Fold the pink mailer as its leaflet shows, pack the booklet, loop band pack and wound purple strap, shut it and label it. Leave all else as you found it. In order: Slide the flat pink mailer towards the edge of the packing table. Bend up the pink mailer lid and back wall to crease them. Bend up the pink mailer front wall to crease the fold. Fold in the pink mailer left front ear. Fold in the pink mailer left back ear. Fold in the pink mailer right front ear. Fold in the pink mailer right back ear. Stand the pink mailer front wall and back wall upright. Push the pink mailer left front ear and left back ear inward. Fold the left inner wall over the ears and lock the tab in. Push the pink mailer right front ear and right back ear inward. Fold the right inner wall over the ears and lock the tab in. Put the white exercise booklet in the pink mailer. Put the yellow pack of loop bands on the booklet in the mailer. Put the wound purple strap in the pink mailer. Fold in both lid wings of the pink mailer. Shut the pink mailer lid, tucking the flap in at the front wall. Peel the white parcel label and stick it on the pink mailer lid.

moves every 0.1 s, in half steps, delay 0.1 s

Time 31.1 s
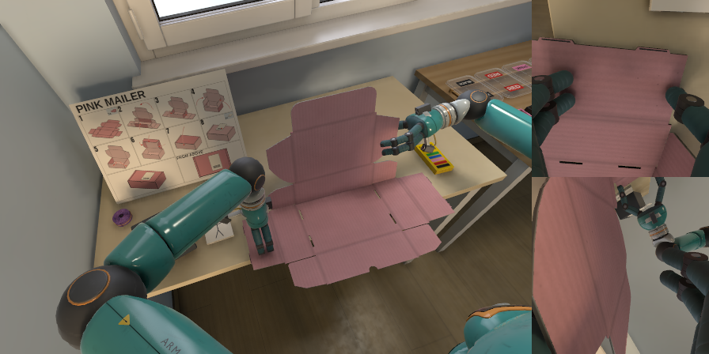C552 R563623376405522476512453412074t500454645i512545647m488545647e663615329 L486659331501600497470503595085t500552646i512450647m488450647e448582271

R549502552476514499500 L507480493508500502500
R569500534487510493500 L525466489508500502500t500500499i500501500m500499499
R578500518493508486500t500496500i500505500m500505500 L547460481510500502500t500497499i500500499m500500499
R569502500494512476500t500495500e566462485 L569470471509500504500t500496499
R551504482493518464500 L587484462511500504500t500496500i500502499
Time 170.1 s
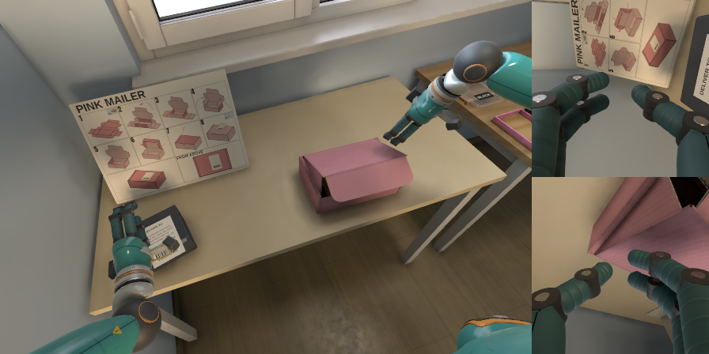C552 R575625382470593521442500418013t500484645i512515646m488514647e655587331 L423618321460518590508598484020t500519646i512482647m488482647e435548225

hold
hold
R515498505484510507500t500493500i500507500m500507500 L529492510483502495500t500506500i500495500m500494500
R531496510466520516500t500485500i500515500m500516500 L559484522465506489500t500514500i500486500m500486500
R536496511459524520500t500478500i500522500m500523500 L572478527460508486500t500521500i500478500m500478500
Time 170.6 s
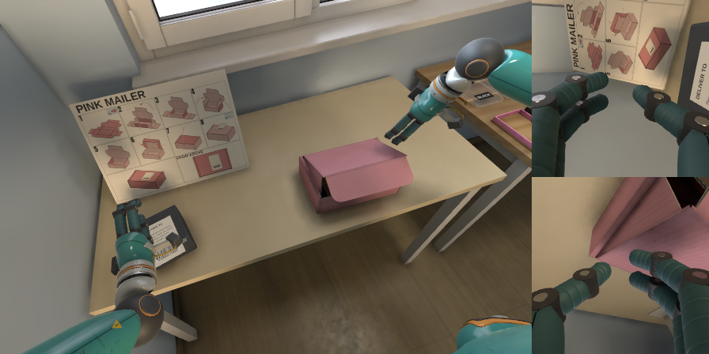C552 R577625383468594515438492422020t500481645i512518647m488518647e655587331 L427617323461526588510597476026t500522646i512479647m488480647e436547224

R531500508464522519500t500474500i500526500m500527500 L569482524464508487500t500520499i500479499m500479499
R526502505466520516500t500473500i500528500m500528500 L561486522466508487500i500486499m500486499
R524502503469520514500t500476500i500525500m500525500 L553486521468508487500
R524504501469520514500m500516499 L555486521470508488500
R525508495464522517500 L565488521468506487500t500501500m500499500
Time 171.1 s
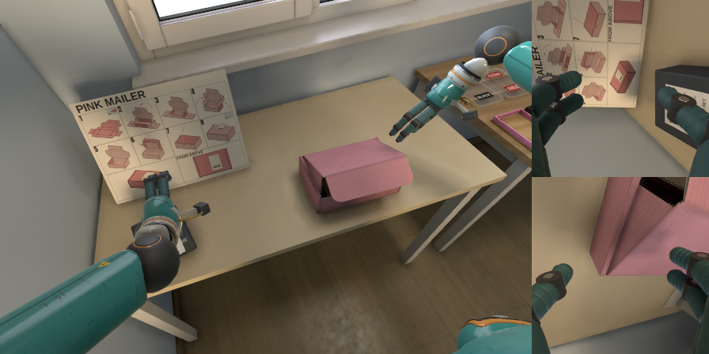C552 R585625384454588493428458444095t500443646i512556647m488556647e656589330 L444613329472557577517582446071t500544645i512457647m488457646e438541223

R523514488459524520500 L575492521466506487500
R524518480455526522500 L584494521466506487500
R525526468446532526500 L600500520468506487500
R525534458439536529500e537550467 L613506518469504490500
R525540454437538530500e543556456 L620512514475502491500
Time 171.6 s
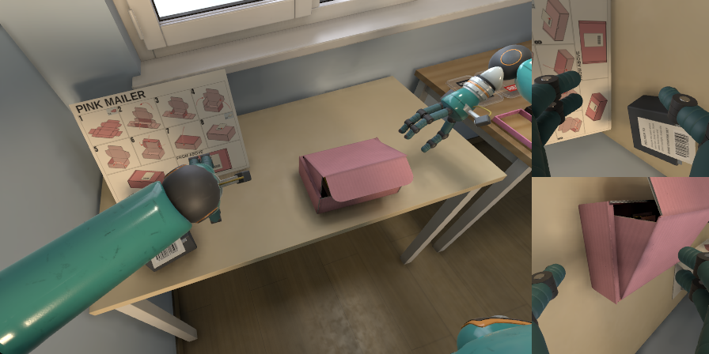C552 R591629377432568473432428489104t500439646i512560647m488560646e660596327 L468612334484580558521560423072t500545645i512456646m488456646e433553238

R525538454439538531500e547562446 L620514512481500494500
R524538450439538531500e549566438 L618516509482500496500
R522538449439536531500 L618518509482500496500e554550631
R519534455444534528500 L617518509487500495500e566538619
R516532460451528523500 L615518508491500496500
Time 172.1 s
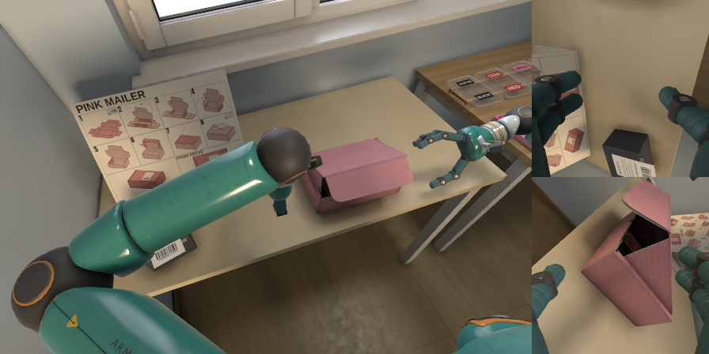C552 R596638364408529473461425554104t500439646i512560647m488560646e673613311 L500616337488590543523544413072t500545645i512456646m488456646e440574274

R513524468464522519500 L610520510498500500500
R508514479477514514500 L604520510508500502500e576512580
R504508489489506506500 L598522509516500503500e576488570
R501502496496502501500 L594522510521500506500e577488564
L590524510523500507500e584490560
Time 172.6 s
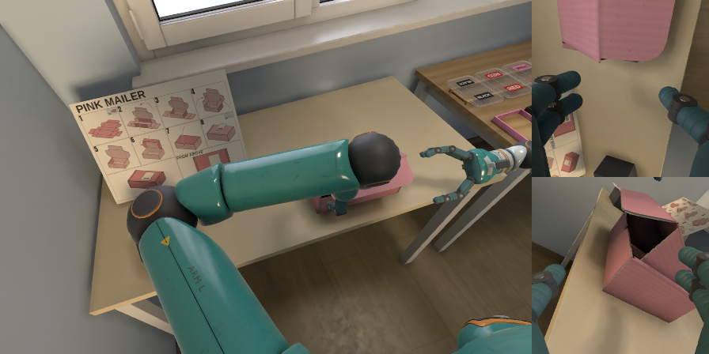C552 R599643359402511483479438576104t500439646i512560647m488560646e679622299 L528621339487587548522549416072t500545645i512456646m488456646e460579298

R500500500500500500500 L590522510524500505500e589482554
L590524510524500505500e598480550
L592522510524500505500e608478544
L592522510523500507500e615474537
L582520510523502507500e607482525
